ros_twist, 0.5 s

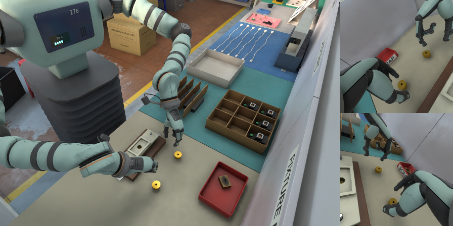R 562 -101 77, -11 22 -97, 69 72 8, 24, tips 13 13 105, 13 64 105, 5 36 63. L 543 40 77, -1 -24 -97, -98 17 -3, 23, tips 13 -14 104, 13 -64 105, 5 -37 62. Base. Camera 817 -309 657, -45 55 -71, 75 66 3

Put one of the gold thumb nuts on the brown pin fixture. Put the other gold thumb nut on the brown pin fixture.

right_twist: {linear: {x: 0.062, y: 0.012, z: -0.074}, angular: {x: -0.32, y: -0.24, z: 0.46}}
right_gripper: {position: 0.024}
right_thumb: {thumb_x: 0.000, thumb_y: 0.000, thumb_z: 0.000}
right_index: {index_x: 0.000, index_y: 0.000, index_z: 0.000}
right_middle: {middle_x: 0.000, middle_y: 0.000, middle_z: 0.000}
left_twist: {linear: {x: 0.059, y: 0.005, z: -0.073}, angular: {x: 0.41, y: -0.03, z: -0.20}}
left_gripper: {position: 0.024}
left_thumb: {thumb_x: 0.000, thumb_y: 0.000, thumb_z: 0.000}
left_index: {index_x: 0.000, index_y: 0.000, index_z: 0.000}
left_middle: {middle_x: 0.000, middle_y: 0.000, middle_z: 0.000}
cmd_vel: {linear: {x: 0.000, y: 0.000}, angular: {z: 0.000}}
